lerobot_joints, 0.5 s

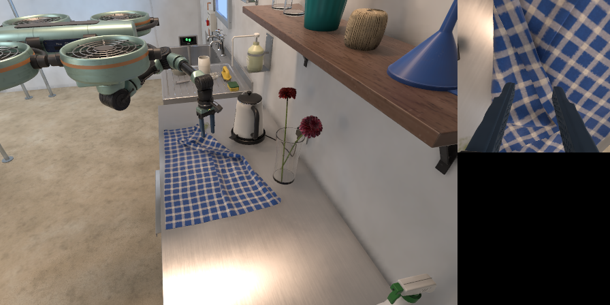R joints -43 108 90 111 73 83 -4, 436 -95 109, 1 -1 -100, -89 -46 0, 44. Torso joints 562. Camera 310 -1120 784, 17 77 -61, 98 -22 -1
{"j1.pos": -42.9, "j2.pos": 108.5, "j3.pos": 90.2, "j4.pos": 110.5, "j5.pos": 72.9, "j6.pos": 82.5, "j7.pos": -4.3, "grip.pos": 54, "t1.pos": 562.1}

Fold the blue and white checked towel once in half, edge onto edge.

{"j1.pos": -22.1, "j2.pos": 105.9, "j3.pos": 92.5, "j4.pos": 94.1, "j5.pos": 77.0, "j6.pos": 75.9, "j7.pos": -11.6, "grip.pos": 51, "t1.pos": 562.1}
